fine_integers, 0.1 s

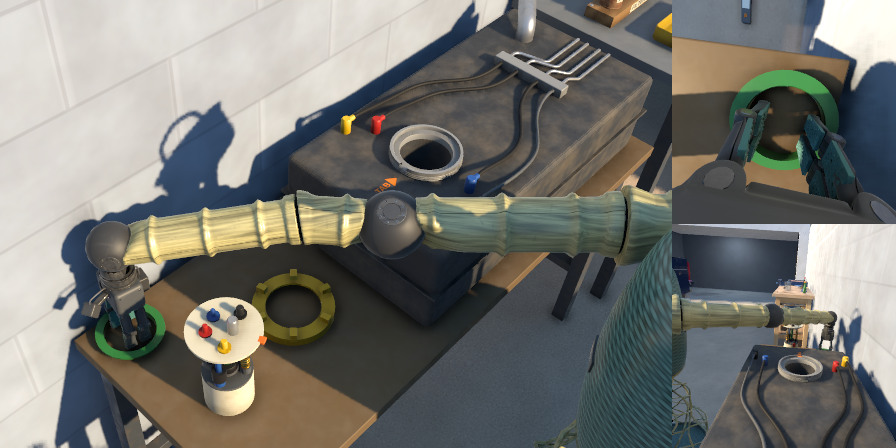R 1012 95 26, 0 0 -100, 84 -54 0, 48. Base. Camera 372 867 1349, 20 -65 -73, -94 -35 5
101238,9506,2564,-27520,-15102,59,4829,0,0,0

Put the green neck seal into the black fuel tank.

101244,9500,1931,-27514,-15090,53,4826,-7,0,-4
